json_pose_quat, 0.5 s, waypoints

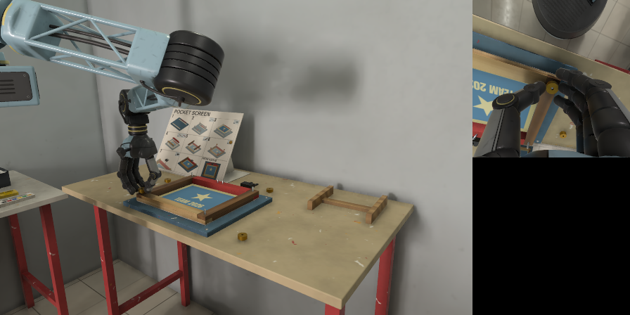R 432 148 68, -2 2 -100, -61 79 2, 22, tips 0 -22 176, 30 17 177, 0 23 179, -30 16 178. Camera 169 -948 433, 48 84 -25, 86 -50 -2
{"arm": {"position": [0.432, 0.148, 0.068], "rotation": [0.005, 0.321, -0.947, -0.011], "gripper": 0.022, "thumb": [0.000, -0.022, 0.176], "index": [0.030, 0.017, 0.177], "middle": [0.000, 0.023, 0.179], "ring": [-0.030, 0.016, 0.178]}}

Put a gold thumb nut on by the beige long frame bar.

{"arm": {"position": [0.434, 0.149, 0.068], "rotation": [0.011, 0.693, -0.721, -0.010], "gripper": 0.035, "thumb": [0.000, -0.028, 0.176], "index": [0.030, 0.025, 0.178], "middle": [0.000, 0.030, 0.178], "ring": [-0.030, 0.025, 0.179]}}
